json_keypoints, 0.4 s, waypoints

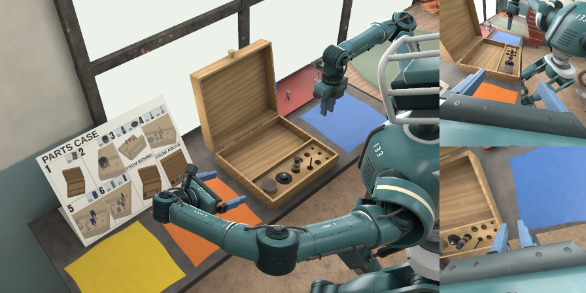R 320 -233 937, 0 0 -100, -46 -89 0, 22. L 469 245 981, -38 -85 -37, -91 41 0, 110. Base. Camera 99 956 1907, 34 -63 -69, -90 -43 -5
{"right": {"points": [320.4, -233.9, 1057.2, 329.9, -214.8, 937.3, 310.7, -252.0, 937.2]}, "left": {"points": [514.6, 347.1, 1025.9, 410.0, 271.8, 981.1, 528.8, 218.9, 981.4]}, "base": [0.0, 0.0, 0.000]}

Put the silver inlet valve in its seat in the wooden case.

{"right": {"points": [366.0, -376.8, 1055.3, 377.8, -359.6, 935.2, 353.6, -393.8, 935.3]}, "left": {"points": [514.7, 347.0, 1025.8, 410.0, 271.8, 981.0, 528.8, 218.8, 981.2]}, "base": [-0.1, -0.1, 0.000]}
